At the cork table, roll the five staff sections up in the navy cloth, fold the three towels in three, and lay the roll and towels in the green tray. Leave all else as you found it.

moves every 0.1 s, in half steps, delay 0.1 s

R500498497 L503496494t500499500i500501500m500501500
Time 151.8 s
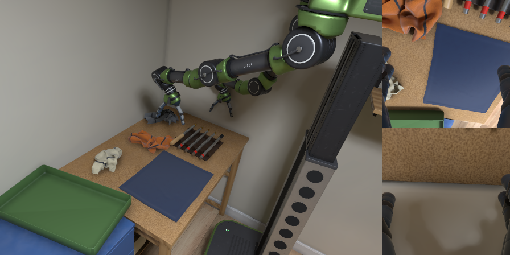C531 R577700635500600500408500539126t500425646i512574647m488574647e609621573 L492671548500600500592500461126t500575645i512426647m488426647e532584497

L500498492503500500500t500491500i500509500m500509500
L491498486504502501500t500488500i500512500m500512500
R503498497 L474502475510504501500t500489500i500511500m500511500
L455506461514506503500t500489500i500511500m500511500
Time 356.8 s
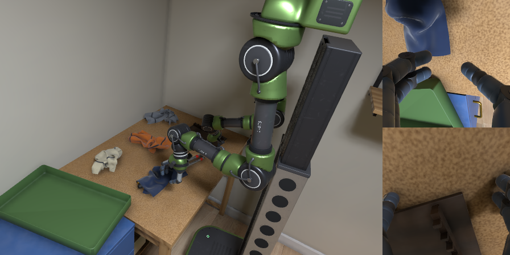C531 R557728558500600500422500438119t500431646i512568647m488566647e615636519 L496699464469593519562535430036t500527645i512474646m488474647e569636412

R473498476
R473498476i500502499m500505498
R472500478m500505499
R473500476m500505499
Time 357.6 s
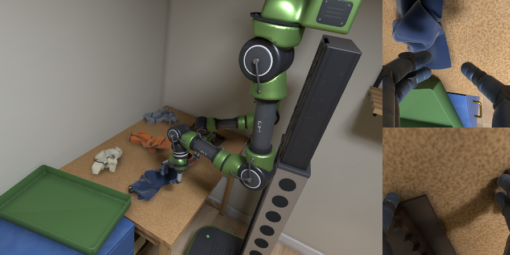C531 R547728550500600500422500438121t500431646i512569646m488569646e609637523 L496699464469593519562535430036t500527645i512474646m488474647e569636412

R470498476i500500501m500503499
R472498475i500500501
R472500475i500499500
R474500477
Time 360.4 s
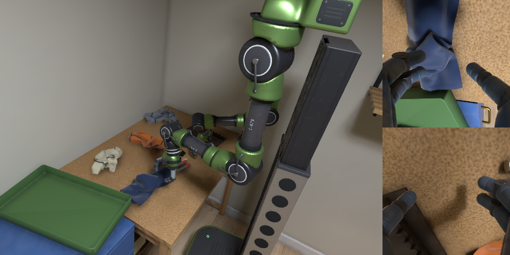C531 R541719545497600501422499437072t500455646i512544647m488544647e610637524 L489703473472594518562532429050t500534645i512467646m488467647e559637420

R497452542511484506500t500512500i500488500m500488500 L475524526499502490500
R489456551511482506500t500503500i500498500m500498500 L479526521500502489500
R488462558511482506500t500507498i500495499m500494499 L483526517499500487500
R488474561510482504500t500501500i500499500m500499500 L487526510499500487500
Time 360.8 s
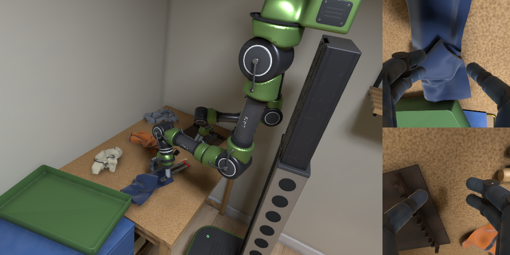C531 R541711552494600506428500431047t500468646i512532647m488532647e614636523 L484707478478596517563528428050t500534645i512467646m488467647e551638426

R489484559508484503500t500506499i500495499m500495499 L492526506497500489500
R489494559506488500500t500500501i500498500m500498500 L499526501496500490500
R492498559503492497500t500503500i500498500m500497500 L500524500494500492500
R492504562501494496500t500508498i500494499m500494499 L500524500496500493500
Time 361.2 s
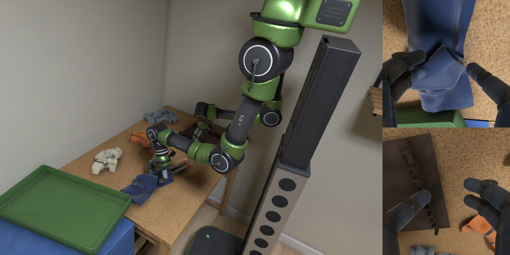C531 R538708564492599510435502424040t500472645i512529646m488529646e612636521 L482713479486598515565521427050t500534645i512467646m488467647e545637431

R490508564500494494500t500499500i500499500m500500501 L500524500
R492514559499494496500i500500501 L503524500499500499500
R492514554499494496500i500502501m500502501 L501520499
R496512538m500501500 L501516499
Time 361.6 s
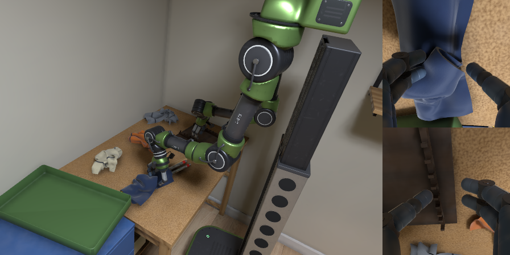C531 R536709574494599509438503422037t500473645i512527646m488527647e607637522 L482717479488598514566518427050t500534645i512467646m488467647e543637433

R497508525 L501510499
R500506514
hold
L501500499499500499500
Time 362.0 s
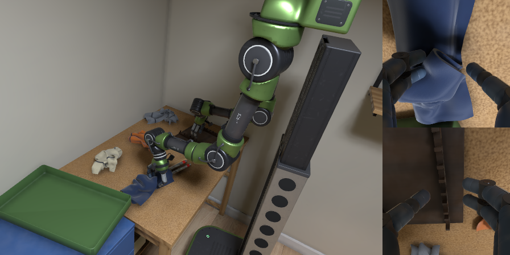C531 R536711579495600508439504421039t500471645i512528647m488528647e603637523 L482719479488598513566518427050t500534645i512467646m488467647e542636433

L501500499
hold
hold
R499502501t500503500i500497500m500496500
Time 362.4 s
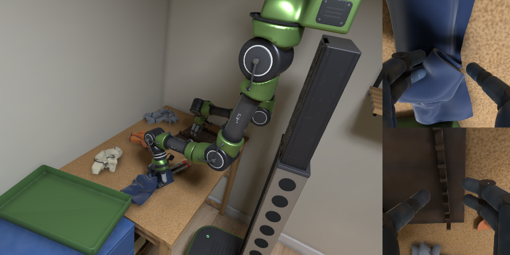C531 R536711580495599509439504421039t500471645i512528647m488528647e603637523 L482719479488598513566517427050t500534645i512467646m488467647e542636433

R497504506499500499500t500505500i500495500m500495500
R493512516494500497500t500501500i500499500m500498500 L500502497
R490520521491500494500t500505499i500496499m500495499 L499502496
R489530526489502494500t500502500i500498500m500498500 L497502494
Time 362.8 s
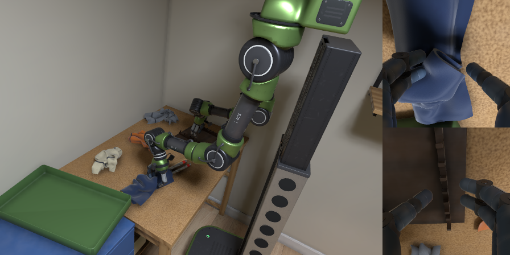C531 R535712581496600508439504421033t500474645i512525647m488524647e601638524 L482719479488598513566517427050t500534645i512467646m488467647e542636433

R489536523489502494500t500507499i500495499m500494499 L497500494
R493540516490502496500t500501500i500499500m500499500 L497502494m500499500
R497542508t500498500i500501500m500501500 L497502494
R501542501t500497501i500502501
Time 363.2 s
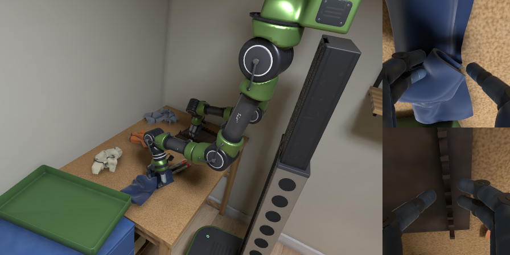C531 R533718585499600501438500421024t500479645i512521646m488520646e594638528 L482719479488598513566517427049t500534645i512467646m488467646e542636433

R501538499 L500502494
R501530499500500500500
R500520497
hold
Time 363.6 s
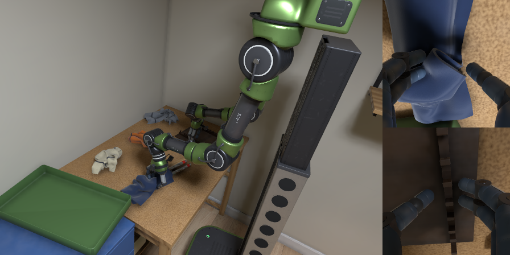C531 R533725585500600500438500421030t500476646i512523647m488522646e591637529 L481719478488598513566518427050t500534645i512467646m488467646e542636433

hold
R501500499
Lm500500501
hold
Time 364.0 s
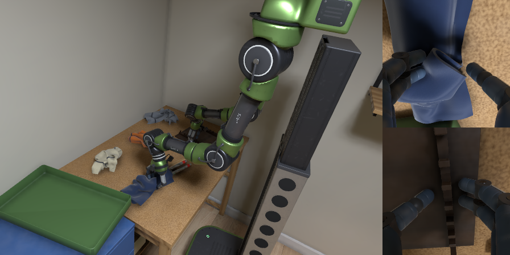C531 R533726585500600500438500421030t500476646i512523647m488522646e590637530 L481719478488598513566518427050t500534645i512467646m488467646e542636433

hold
hold
Rt500505500i500495500m500496500 L500502500t500495500i500504500m500505500
hold
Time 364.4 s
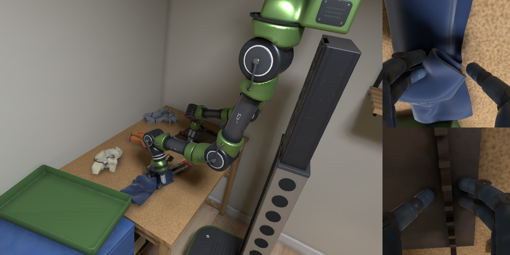C531 R533727585500600500438500421030t500476646i512523647m488522646e590637530 L481719478488598513566518427050t500534645i512467646m488467647e542636433

Rt500505500i500494500m500496500 Lt500495500i500504500m500506500
Rt500505500i500494500m500495500 Lt500495500i500504500m500505500
Rt500505500i500494500 Lt500495500i500504500m500505500
Rt500505500i500494500m500495500 Lt500495500i500504500m500505500
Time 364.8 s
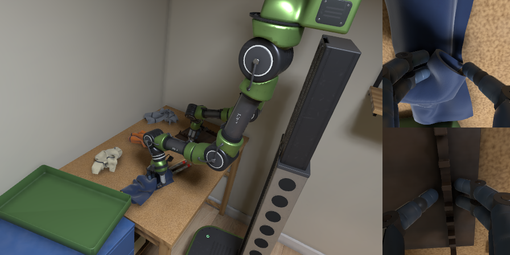C531 R533727585500600500438500421018t500482646i512517647m488518646e590637530 L481720478488598513566517427039t500528645i512472646m488473647e542636433

Rt500505500i500494500m500495500 Lt500495500i500504500m500505500
Rt500505500i500499499m500495500 Lt500495500i500504500m500505500
Rt500505500i500500499m500501500 Lt500495500i500504500m500505500
Rt500501500i500498499m500499500 Lt500495500i500504500m500505500
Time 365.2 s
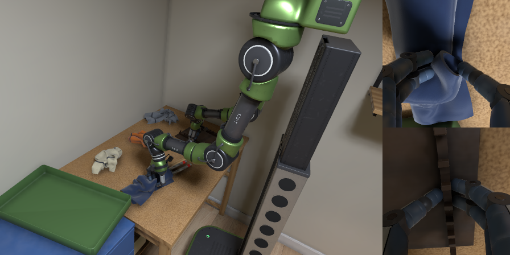C531 R533726585500600500438500421008t500488646i512513647m488513647e590637530 L481720478488598513566517427027t500522645i512476646m488478647e542636434

Rt500505497i500492498m500494498 Lt500495500i500504500m500506500
Rt500511494i500488496m500489496 Lt500495500i500504500m500506500
Rt500515492i500485494m500486494 Lt500495500i500504500m500506499
Lt500495500i500504500m500506499
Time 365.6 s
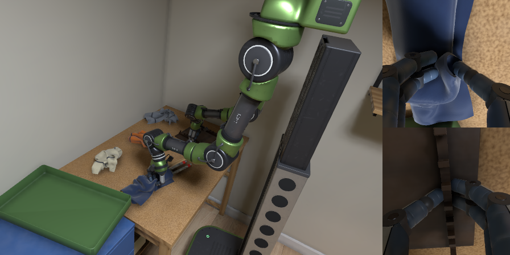C531 R533727585500600500438500421005t500490645i512512647m488513647e590637530 L481720478488598513566517427016t500516645i512481646m488484647e542636434

Lt500495500i500504500m500506499
Lt500495500i500504500m500505500
Lt500495500i500504500m500504500
Lt500495500i500504500m500505500
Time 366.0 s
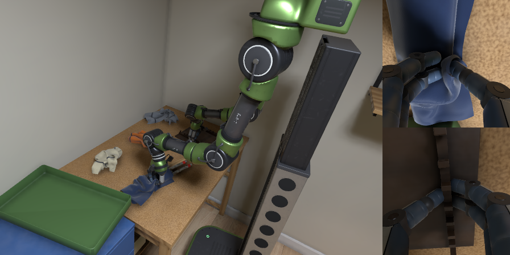C531 R533727585500600500438500421004t500490645i512512647m488512646e590637530 L481720478488598513566517427005t500510645i512486646m488489646e542636434

Lt500495500i500504500m500505500
Lt500495500i500504500m500506500
Lt500494499i500505500m500507499
Lt500498499i500505500m500504499
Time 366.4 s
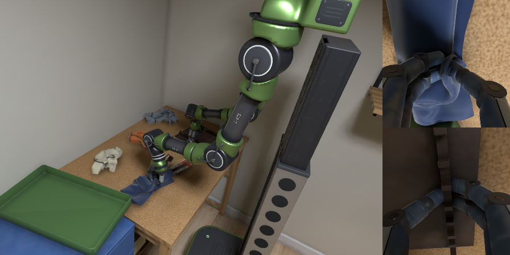C531 R533727585500600500438500421004t500490645i512512647m488512646e590637530 L481720478488598513566517427000t500507647i512489647m488491648e542636434

Li500506499
Li500507499
Li500507499m500503498
Li500507499
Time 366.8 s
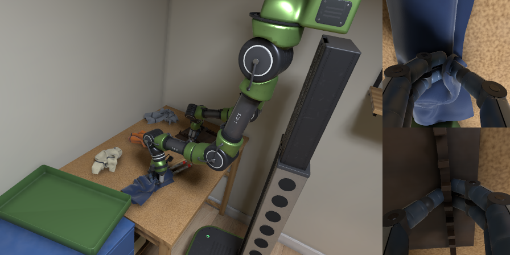C531 R533727585500600500438500421004t500490645i512512647m488512646e590637530 L481720478488598513566517427000t500508647i512492648m488492648e542636434

Lt500494497i500504498m500506498
Lt500487494i500508496m500510496
Lt500482491i500513493m500515494
Lt500480490i500515493m500516493
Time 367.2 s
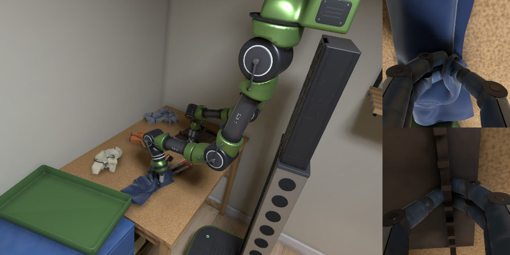C531 R533727585500600500438500421004t500490645i512512647m488512646e590637530 L481720478488598513566517427000t500508647i512493648m488493648e542636434

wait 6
R503496500
hold
hold
hold
R501496496 L501496499
R500496492 L501492499
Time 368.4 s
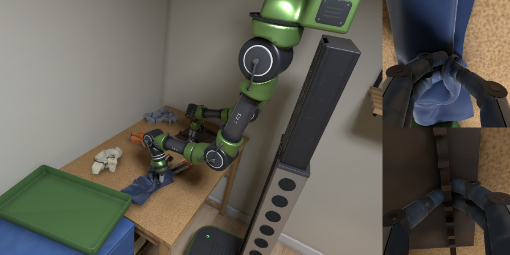C531 R533727585500600500438500421004t500490645i512512647m488512646e590637530 L481720478488598513566517427000t500508647i512493648m488493647e542636434

R499496484500498500500 L501486499501500501500
R496498479 L501480499
R493498473500496500500 L501474499503500503500
R491496469500496500500 L500470500
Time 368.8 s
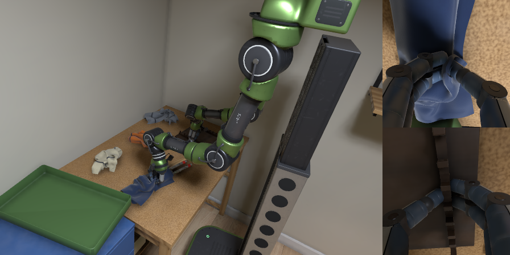C531 R533726583500600500439500421004t500490645i512512647m488512646e591637529 L481718478488598513566518427000t500508647i512493648m488493647e542636433

R491496469500496500500 L500468500504500504500
R493496470500496500500 L499468501506500506500
R494498472500496500500 L499470501507500507500
R494498472500496500500 L500470503507500507500
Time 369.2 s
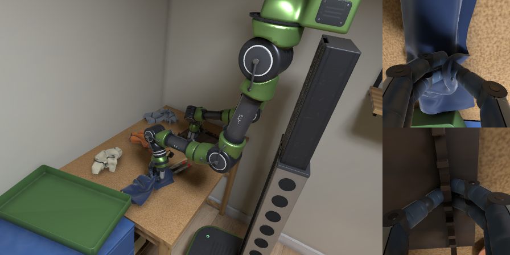C531 R531726578500600500441500420004t500490645i512512647m488512646e592637528 L481713478486598515565521427000t500508647i512493648m488493647e545637431

R494498472500496500500 L499470504507502507500
R493496473500496500500 L499470504509502508500
R493496476500496500500 L496470504509500508500
R494496477 L494470506507500507500
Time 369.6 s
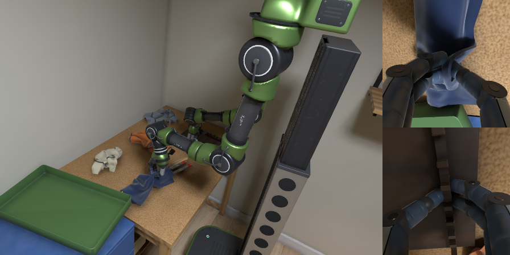C531 R530726574500600500443500418004t500490645i512511647m488512646e593638527 L480708479482596519564527428000t500508646i512493648m488493647e547637429

R494498477500496500500 L492470509507500507500
R496498479 L493472510507500507500
R496498479500496500500 L492472511507500507500
R496496479 L490474510506500506500
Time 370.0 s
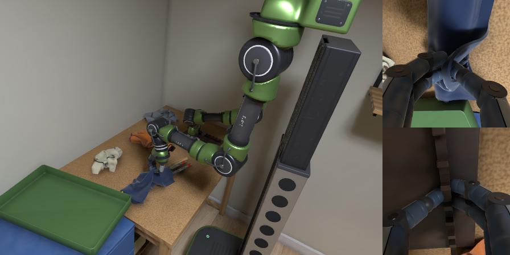C531 R528726570500600500444500417004t500490645i512512647m488512646e593638527 L479703481477595524563533429000t500507646i512493648m488493648e549637428

R497496480500496500500 L489476511506500506500
R497496483 L490478510506500506500
Rt500513494i500487495m500487494 L492484509
R499498493 L496488504
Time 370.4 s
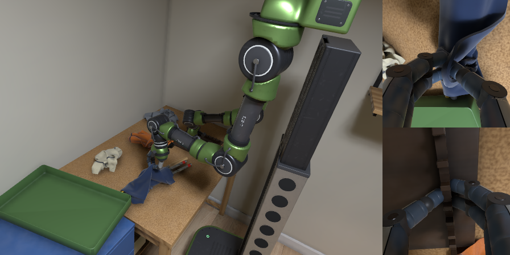C531 R528726567500600500446500416004t500490645i512511647m488512646e594638527 L476698483474593527561538431000t500507646i512493648m488493648e549637428

hold
L500496500
hold
hold
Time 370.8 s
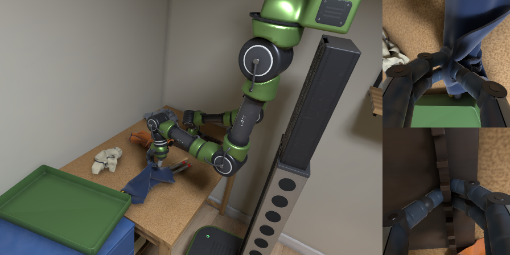C531 R527726566500600500446500416004t500490645i512511647m488512646e594638527 L476697484474592528561538431000t500507646i512493648m488493648e549637428

hold
hold
hold
L503498497
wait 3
Rt500511495i500491496m500491496
Rt500504499i500497499m500497499
Rt500499500i500501500m500501500
Rt500498500i500502500m500502500
Rt500497500i500503500m500503500
Rt500496500i500504500m500504500
Rt500490500i500509500m500509500 L501500499
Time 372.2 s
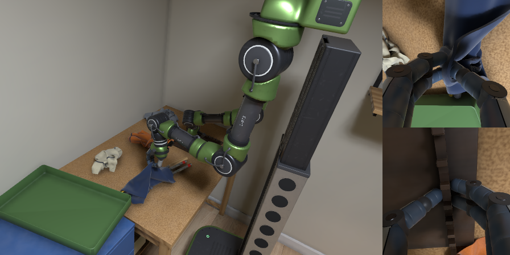C531 R527726566500600500446500416011t500486645i512514647m488514646e594638527 L476697484474592528561538431000t500507646i512493648m488493648e549637428

Ri500508500
Rt500493500
hold
R501498499
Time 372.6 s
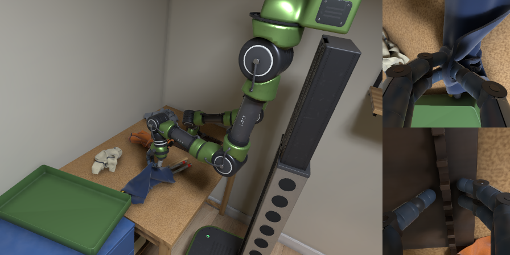C531 R527726566500600500446500416027t500477645i512522647m488522646e594638527 L476697484474592528561538431000t500507646i512493648m488493648e549637428

R501494499
R501486499501500501500
R501474499501500504500
R504464499
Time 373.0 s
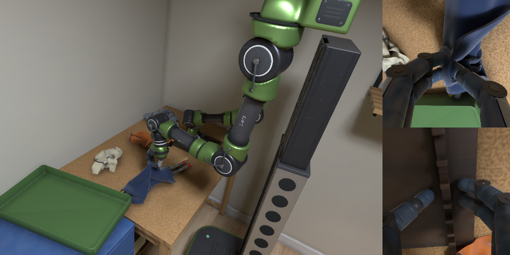C531 R527725566500600500446500416029t500476645i512523647m488523646e594638527 L476697484474592528561538431000t500507646i512493648m488493648e549637428

R504458499501500504500
R501458499503500503500
R501466499503500503500
R500474500
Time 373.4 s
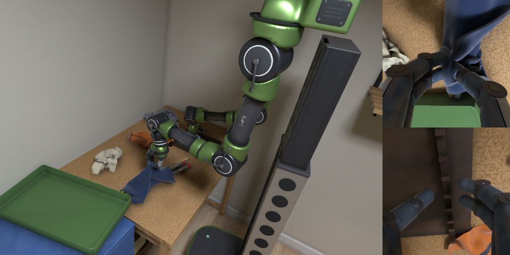C531 R528719566498600501446500416029t500476645i512523647m488523646e598638525 L476697484474592528561538431000t500507646i512493648m488493648e549637428

hold
hold
hold
R501498499
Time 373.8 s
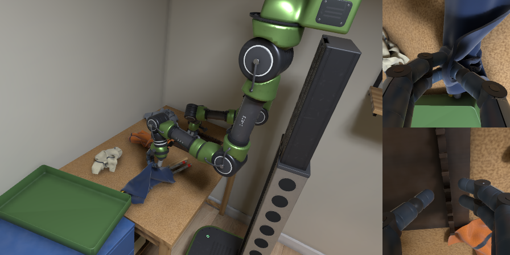C531 R527716566497600502446500416029t500476645i512523647m488523646e599638525 L476697484474592528561538431000t500507646i512493648m488493648e549637428

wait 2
R503496497501502501500 L500496500
R503494497500506503500 L497494503501500501500
R506488494501514504500 L492488506503500503500
R506484494500522506500 L487484510504500504500
R508480491501528507500 L480480514504502504500
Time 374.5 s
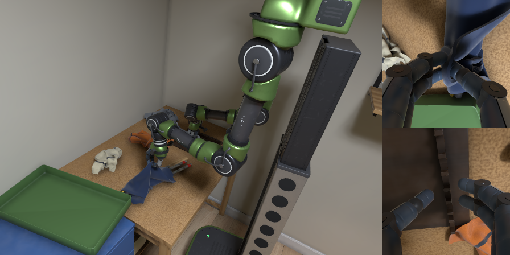C531 R527715566496600502443500418029t500476645i512523647m488523646e600638525 L475697484473592528561539431000t500507646i512493648m488493648e548637428

R508478489500532508500 L477478517504502504500
R508478486501534510500 L475478520504500504500
R507478484501536510500 L475478520
R508478483501536510500 L473482521503500503500
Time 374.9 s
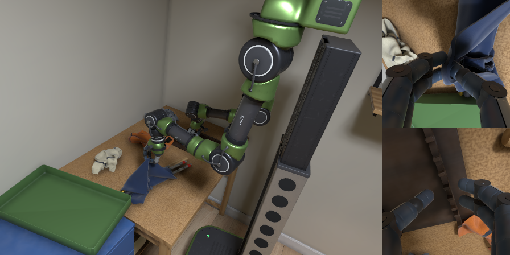C531 R529711564491599504428497431029t500476645i512523647m488523646e602637524 L471693488471591531560542432000t500507646i512493648m488493648e545637431

R507480482501536510500 L473484521
R508482480501536510500 L475490523501500501500
R507484479500536508500 L473492524
R507486479497536508500 L473496524
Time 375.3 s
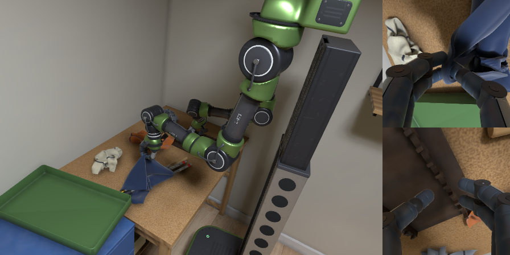C531 R529708561486599508415492448029t500476645i512523647m488523646e604637524 L466691492470590532559544432000t500507646i512493648m488493648e540636434

R506488477496536510500 L470496524499500499500
R506490475496534510500 L469500526499500496500
R504490470496534510500 L468500530497500494500
R503490469496534513500 L468502530497500494500
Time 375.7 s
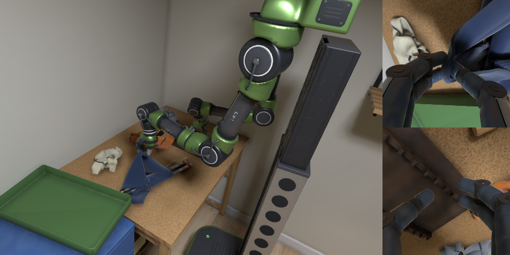C531 R530706557483598509407487465029t500476645i512523647m488523646e606637523 L461690495471590531560543432000t500507646i512493648m488493648e536635438

R501490467496534516500 L468504530497500494500
R501490465496534518500 L469506528
R503492463494534517500 L470506530500500500500
R501492465494534517500 L472506528
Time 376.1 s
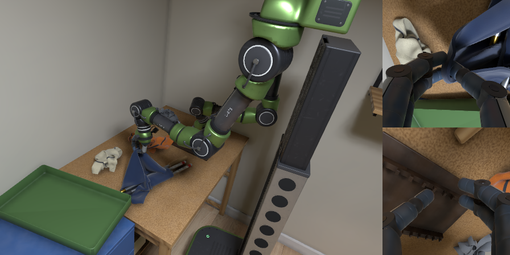C531 R530705552477597512403479484029t500476645i512523647m488523646e609637523 L455692501474592530561539431000t500507646i512493648m488493648e528632444

R503494466494536514500 L472506528
R503494469493536513500 L472508526503498503500
R503496469490536510500 L473508524
R504496470490536507500 L476510524
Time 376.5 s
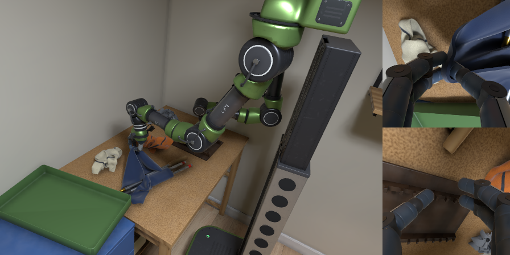C531 R530704546471595514405470506029t500476645i512523647m488523646e613636522 L450693506473592530561540432000t500507646i512493648m488493648e523629448

R504496470489536506500 L477512523501500501500
R504494470487536504500 L477516523
R503494472489536503500 L479520521503502503500
R503496472489536500500 L479522521
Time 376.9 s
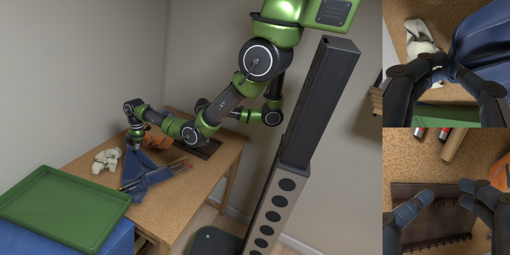C531 R530703541471595515411468531029t500476645i512523647m488523646e615636522 L445696511472591531561541432000t500507646i512493648m488493648e517625453

R504496473489536500500 L480524520
R504496473489536500500 L482526518501500501500
R503496475489534500500 L483528520
R504498476490532501500 L486528517501500501500
